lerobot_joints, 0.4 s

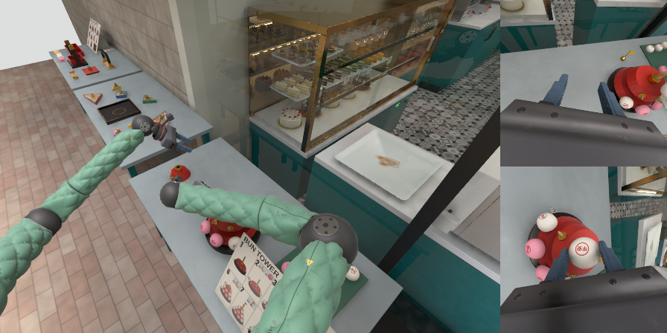R joints 93 5 -106 100 -131 85 25, 758 220 227, 66 -7 -74, 73 -18 66, 53. L joints 40 49 -20 89 -98 70 -31, 916 461 288, 54 -54 -64, -71 -71 0, 56. Torso joints 738. Base. Camera 313 -254 998, 61 39 -69, 53 -85 -1
{"right_j1.pos": 93.1, "right_j2.pos": 4.9, "right_j3.pos": -105.9, "right_j4.pos": 100.2, "right_j5.pos": -131.3, "right_j6.pos": 85.2, "right_j7.pos": 24.8, "right_grip.pos": 48, "left_j1.pos": 40.1, "left_j2.pos": 49.3, "left_j3.pos": -20.0, "left_j4.pos": 88.9, "left_j5.pos": -98.0, "left_j6.pos": 69.6, "left_j7.pos": -31.5, "left_grip.pos": 51, "t1.pos": 737.7, "forward.pos": 0.0, "left.pos": 0.0, "turn_left.pos": 0.0}

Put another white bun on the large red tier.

{"right_j1.pos": 90.9, "right_j2.pos": -3.6, "right_j3.pos": -110.4, "right_j4.pos": 91.5, "right_j5.pos": -132.2, "right_j6.pos": 88.5, "right_j7.pos": 25.4, "right_grip.pos": 39, "left_j1.pos": 40.1, "left_j2.pos": 49.0, "left_j3.pos": -19.5, "left_j4.pos": 89.1, "left_j5.pos": -98.5, "left_j6.pos": 70.1, "left_j7.pos": -31.3, "left_grip.pos": 51, "t1.pos": 736.2, "forward.pos": 0.0, "left.pos": 0.1, "turn_left.pos": 0.0}
